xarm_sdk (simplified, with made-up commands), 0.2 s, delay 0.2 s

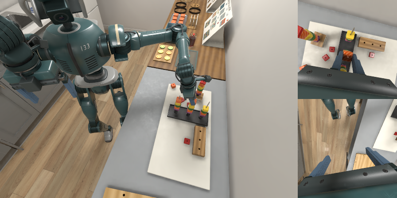R 417 -2 1292, 0 0 -100, 0 100 0, 110. L 356 549 1033, 17 34 -93, 89 -45 0, 28. Base. Camera 742 250 1659, -57 9 -81, 18 98 -1
right.set_servo_cartesian([416.5, -2.5, 1291.8, -180.0, 0.0, 180.0])
right.set_gripper_position(850)
left.set_servo_cartesian([356.1, 549.4, 1033.1, -179.8, -22.3, 63.3])
left.set_gripper_position(215)
base.move(0.0, 0.0, 0.0)

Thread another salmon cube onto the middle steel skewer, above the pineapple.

right.set_servo_cartesian([416.6, -2.4, 1291.7, -180.0, 0.0, 180.0])
left.set_servo_cartesian([356.2, 549.7, 1019.4, -180.0, -22.3, 63.4])
left.set_gripper_position(354)
base.move(0.0, -0.2, 0.0)
